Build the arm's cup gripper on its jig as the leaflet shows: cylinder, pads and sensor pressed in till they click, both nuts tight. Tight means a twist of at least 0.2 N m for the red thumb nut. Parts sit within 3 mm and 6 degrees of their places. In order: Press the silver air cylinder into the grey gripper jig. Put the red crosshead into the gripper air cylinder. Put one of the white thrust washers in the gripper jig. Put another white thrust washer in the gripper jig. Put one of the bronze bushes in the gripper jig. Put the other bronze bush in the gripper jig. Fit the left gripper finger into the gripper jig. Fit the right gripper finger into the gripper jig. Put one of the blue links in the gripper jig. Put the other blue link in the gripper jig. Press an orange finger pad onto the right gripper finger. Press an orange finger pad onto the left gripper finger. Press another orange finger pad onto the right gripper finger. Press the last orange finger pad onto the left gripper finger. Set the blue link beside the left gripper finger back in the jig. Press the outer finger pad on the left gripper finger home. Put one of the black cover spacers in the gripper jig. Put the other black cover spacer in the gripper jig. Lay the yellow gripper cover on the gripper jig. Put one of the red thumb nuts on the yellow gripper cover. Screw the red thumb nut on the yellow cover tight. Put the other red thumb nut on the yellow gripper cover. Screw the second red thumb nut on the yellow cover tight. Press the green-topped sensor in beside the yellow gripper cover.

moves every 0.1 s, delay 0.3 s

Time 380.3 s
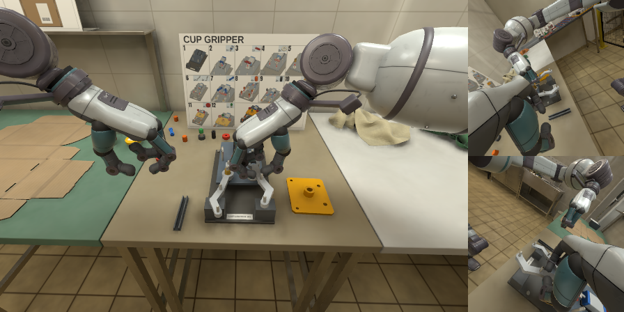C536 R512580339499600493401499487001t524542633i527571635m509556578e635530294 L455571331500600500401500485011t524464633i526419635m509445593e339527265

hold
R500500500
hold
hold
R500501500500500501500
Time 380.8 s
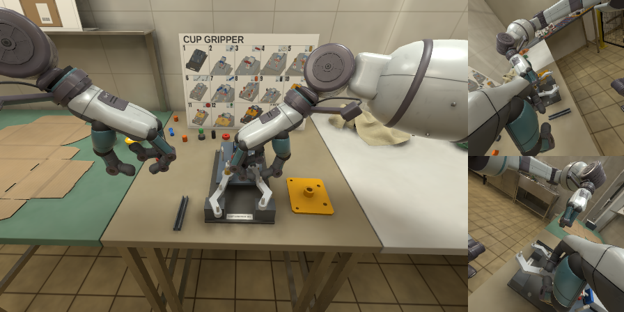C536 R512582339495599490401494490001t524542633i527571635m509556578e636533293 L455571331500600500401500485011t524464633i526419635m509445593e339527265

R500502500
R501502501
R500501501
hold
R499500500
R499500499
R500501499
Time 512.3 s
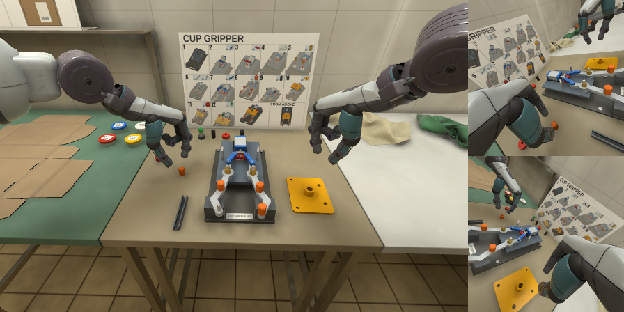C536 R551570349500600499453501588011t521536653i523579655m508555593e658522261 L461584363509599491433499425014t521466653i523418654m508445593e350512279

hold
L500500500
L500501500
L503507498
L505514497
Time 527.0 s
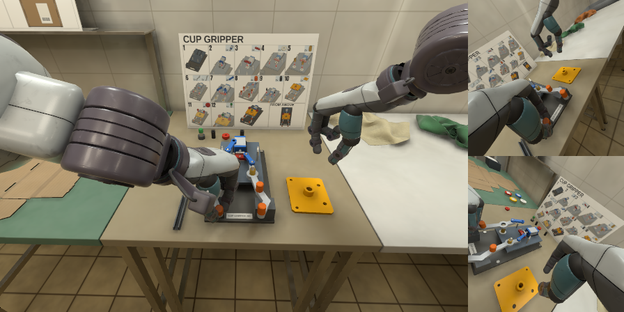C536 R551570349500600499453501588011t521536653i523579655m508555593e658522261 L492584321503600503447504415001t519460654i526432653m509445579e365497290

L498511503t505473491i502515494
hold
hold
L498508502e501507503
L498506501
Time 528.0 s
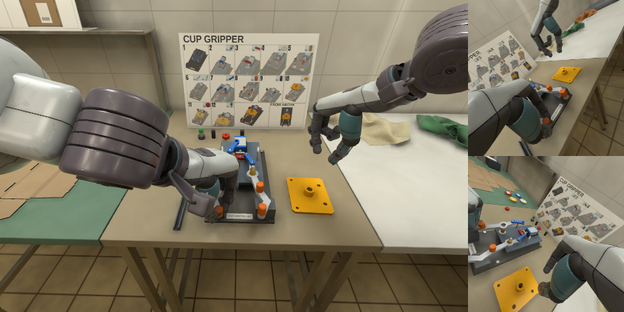C536 R551570349500600499453501588011t521536653i523579655m508555593e658522261 L492584321503600504447504415001t518459653i527432653m509445579e365498289

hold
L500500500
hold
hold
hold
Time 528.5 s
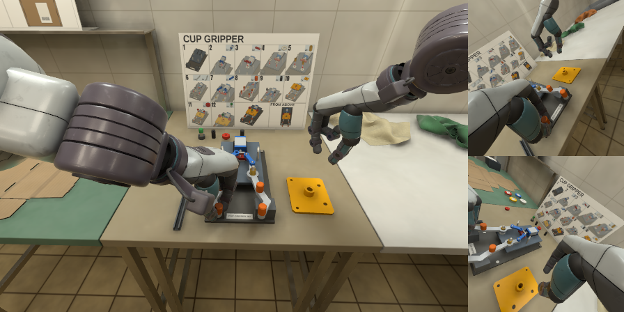C536 R551570349500600499453501588011t521536653i523579655m508555593e658522261 L492583320503600503447504415000t517457653i525430654m509445579e364497289

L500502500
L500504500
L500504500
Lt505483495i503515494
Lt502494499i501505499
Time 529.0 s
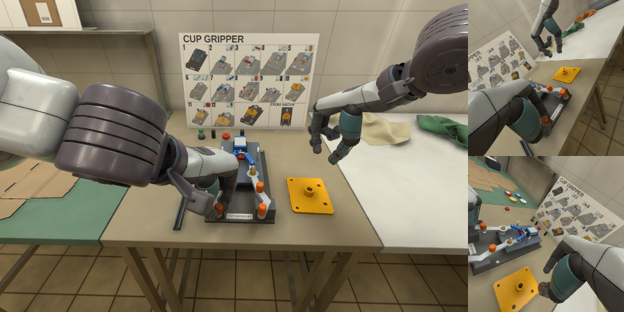C536 R551570349500600499453501588011t521536653i523579655m508555593e658522261 L492583320503600503447504415000t517457653i525430654m509445579e364497289

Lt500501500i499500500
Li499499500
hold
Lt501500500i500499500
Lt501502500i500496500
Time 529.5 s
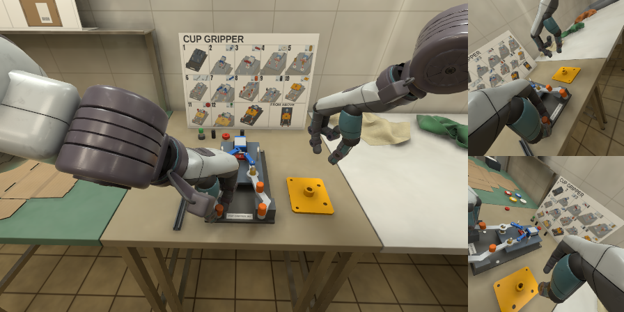C536 R551570349500600499453501588011t521536653i523579655m508555593e658522261 L492583320503600503447504415002t517460653i524429654m509445579e365497289

Lt502505500i499492501m500501503
Lt504504500i498490501m500500505
Lt503502500i498488502m500503507
Lt502500500i498487502m500500508
Li498486503
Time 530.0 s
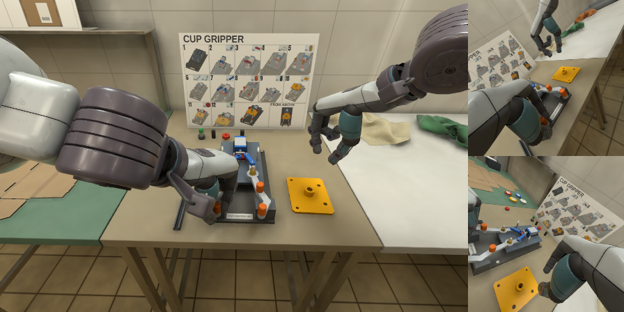C536 R551570349500600499453501588011t521536653i523579655m508555593e658522261 L492584320503600503447504415007t518463653i525427653m509445580e365497289

Li498485503m500499505
Li498484503
Li497484503m500500503
Lt501502500i497481503
L500497504i497479503
L500492504i497478503
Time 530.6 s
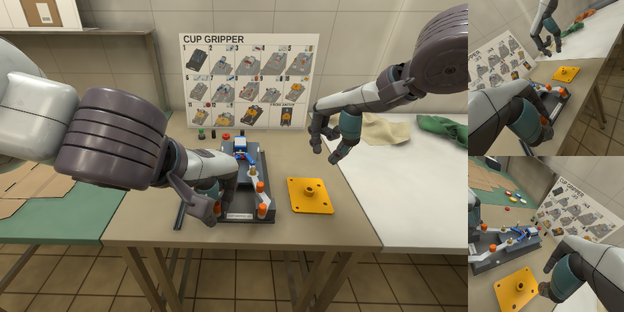C536 R551570349500600499453501588011t521536653i523579655m508555593e658522261 L491584319502600503447504415009t521464653i524424653m509446591e365497289

L500491502499504501500i499494501
L500491500499508501500i501510499
L499494500499512501500i502513499
L498498500498514501500i501510499
L498500501498515501500e493506494
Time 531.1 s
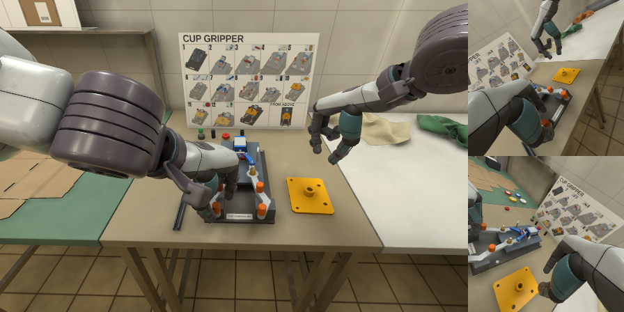C537 R551570349500600499453501588011t521536653i523579655m508555593e658522260 L491580320502600502444503417020t521466653i521406656m509446592e364495287

L499500501499514501500
L499500501499508500500
hold
hold
hold
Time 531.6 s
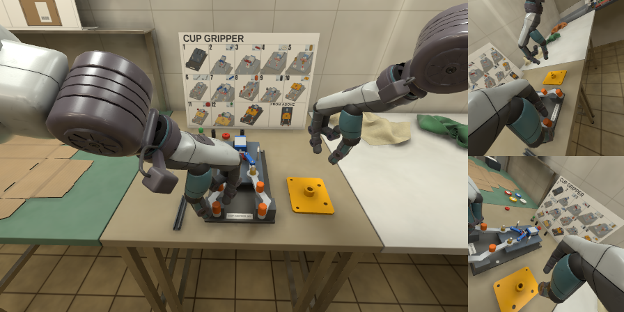C536 R551570348500600499453501588011t521536653i523579655m508555593e658522260 L491579320500600500425500433014t521466653i523418655m509446592e361496284

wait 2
L500500500500500501500
Li500503500
Lt500497500i501506500
Lt500496500i501507500
Lt500496500i501507500
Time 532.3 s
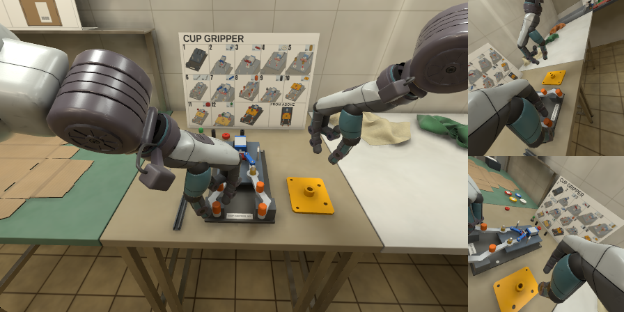C536 R551570349500600499453501588011t521536653i523579655m508555593e658522261 L491579320499600500425499434014t521466653i523418655m509446592e360496284

Lt500496500i501506500
Lt500496500i501506500
Lt500496500
Lt500497499i501505498
L500501499t501491497i502511496m500500497
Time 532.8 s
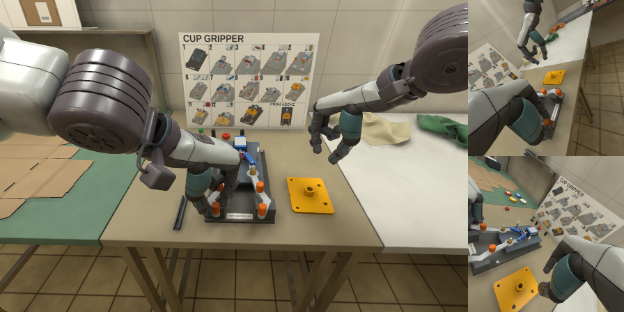C536 R551570348500600499453501588011t521536653i523579655m508555593e658522261 L490579320499600500425499434004t522462653i524428656m509446592e361496284

Lt501485495i502516494m500501496
Lt501484495i502517494m500500496
Lm500500496
Li503517494m500500496
Lm500500496
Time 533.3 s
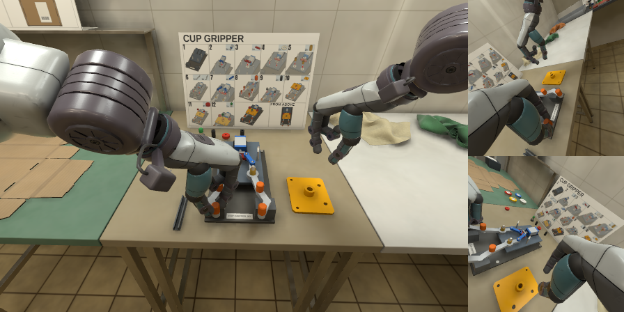C536 R551570348500600499453501588011t521536653i523579655m508555593e658522260 L491580320499600500425499434001t521460653i524430655m509446589e361496284

Lt502485496m500500496
L500499500
L500497500m500500496
L500496500
hold
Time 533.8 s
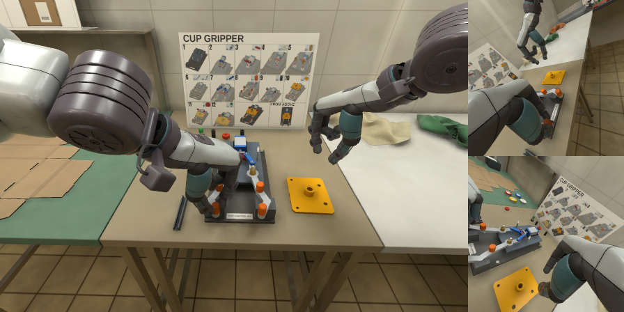C536 R551570348500600499453501588011t521536653i523579655m508555593e658522260 L491580320499600500425499434001t521460653i524430655m509446583e361496284

L500499499m500498498
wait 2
L501501499
L502503499
L502503500
Lt502488497i502513496
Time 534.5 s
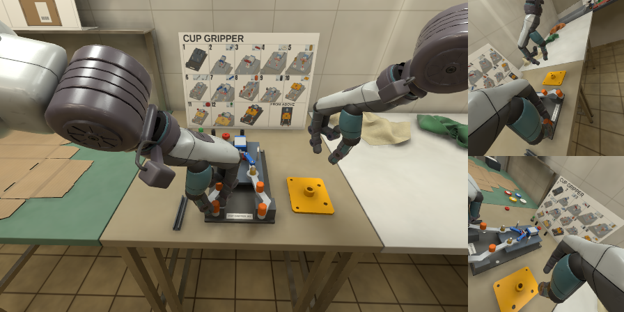C536 R551570348500600499453501588011t521536653i523579655m508555593e658522260 L491578320499600500425499434002t521459653i524430655m509444578e361495283

Lt501496499i501504499
Lt500500499i500499500
Lt500501500
Li500499500
hold
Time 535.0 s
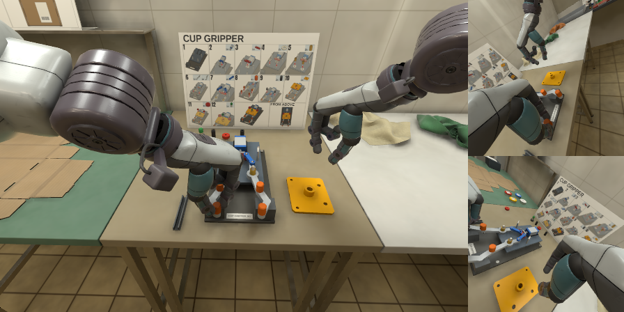C536 R551570349500600499453501588011t521536653i523579655m508555593e658522261 L491579320499600500425499434003t521460653i524429655m509444578e361495284

Lt500502500i500497500
Lt500505500i499492499m500502503
Lt500506500m500501505
Lt500503500m500501510
Lt500499500
Lt500497500m500499505
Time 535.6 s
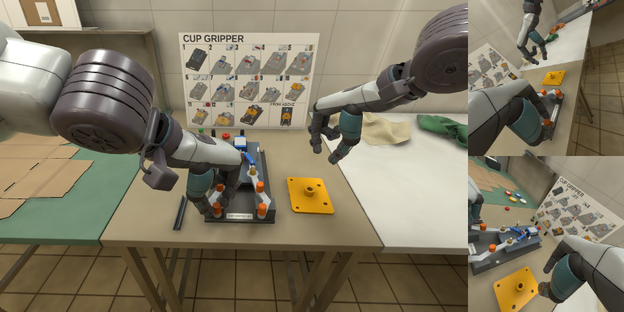C536 R551570349500600499453501588011t521536653i523579655m508555593e658522261 L491579320499600500425499434009t521464653i524425655m509445579e361495284

Lt500497500m500500503
Lm500500503
hold
L500499500m500500502
L500493500
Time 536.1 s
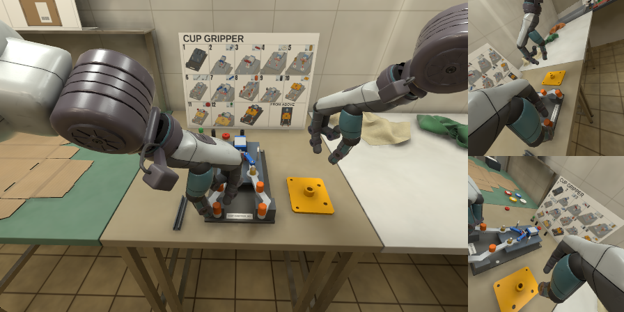C536 R551570349500600499453501588011t521536653i523579655m508555593e658522261 L491579320499600500425499434011t521464653i524420655m509445590e361495284

L500486500
L500477499
L500472499
L500476500
L500483500e499496496
L500491501
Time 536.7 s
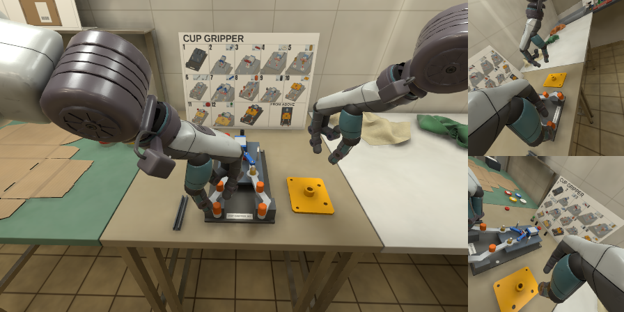C536 R551570348500600499453501588011t521536653i523579655m508555593e658522260 L491574320499600500425499434011t521464653i523420655m509446592e361492282

L500498501500501500500
hold
hold
hold
Lt500505501i499493502
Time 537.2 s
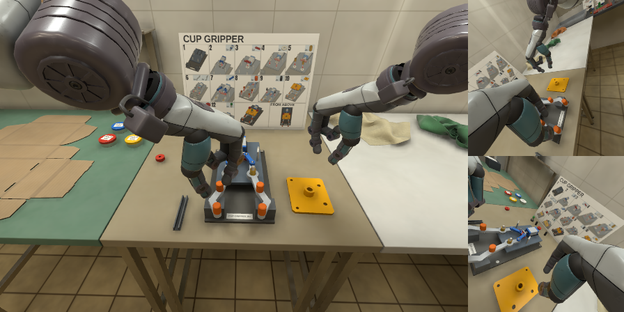C536 R551570349500600499453501588011t521536653i523579655m508555593e658522261 L491566320499600500425499434011t521464653i523420655m509446592e360490280

Lt500520503i498480503
Lt500533502i498462500
Lt500541497i499461496
Lt500531496i500473495
hold
hold
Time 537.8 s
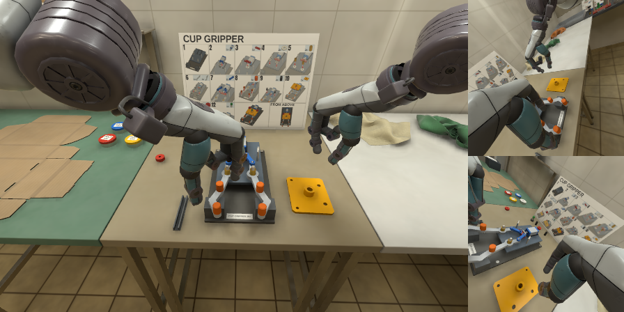C536 R551570349500600499453501588011t521536653i523579655m508555593e658522261 L491566320499600500425499434052t521490656i521389657m509446592e360490280

hold
Lt500494502i500502501
Lt500490502i500505502
Lt500488501i500508502
Lt500489500i500509501
Lt500491499i500510500
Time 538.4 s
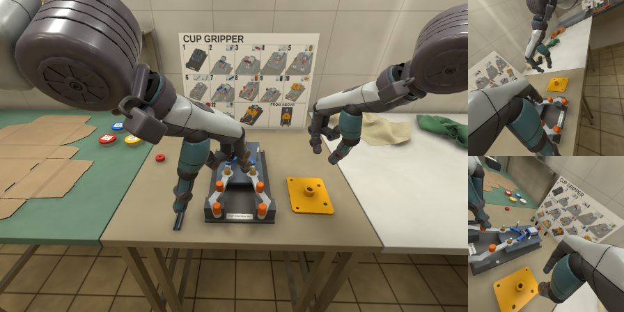C536 R551570349500600499453501588011t521536653i523579655m508555593e658522261 L491566320499600500425499434082t521511653i521371653m509446592e360490280

Lt500491500i500510500
Lt500491500i500510500
Lt501491496i500510500
Lt501489489i500510494
Lt502490485i501510488
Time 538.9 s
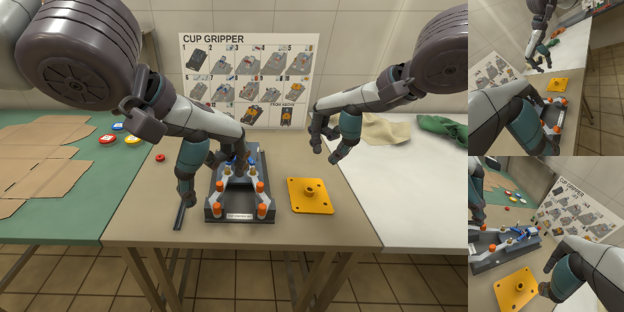C536 R551570349500600499453501588011t521536653i523579655m508555593e658522261 L491566320499600500425499434056t521493653i522388655m509446592e360490280

Lt501494488i502509484
Lt502494490i503508487
Lt501492495i502509493
Lt500490497i501509498
Lt499491499i501509499
